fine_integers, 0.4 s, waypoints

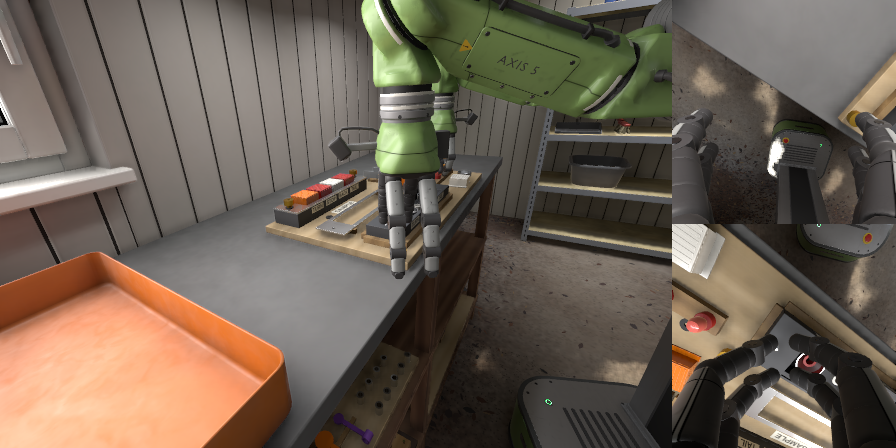R 506 -225 945, 1 1 -100, -24 97 1, 9, tips 18 -13 147, 18 13 147, -18 13 147, -18 -12 147. L 600 217 967, -1 0 -100, 14 -99 0, 126, tips 18 74 147, 18 -74 147, -18 -74 147, -18 74 147. Base. Camera 614 591 1152, 18 -90 -40, -98 -17 -6
50607,-22455,94538,-3804,31116,129,943,1843,-1278,14693,1842,1265,14696,-1842,1277,14695,-1842,-1231,14695,59981,21681,96740,-31324,-2255,101,12610,1842,7400,14658,1842,-7408,14653,-1842,-7408,14653,-1842,7407,14654,0,0,0

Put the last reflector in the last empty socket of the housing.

44827,-30912,94533,-13346,28416,40,926,1843,-1273,14697,1842,1244,14637,-1842,1267,14704,-1842,-1217,14698,59858,21715,96831,-31328,-2253,79,12610,1842,7402,14657,1842,-7409,14653,-1842,-7409,14653,-1842,7410,14653,-4,7,0
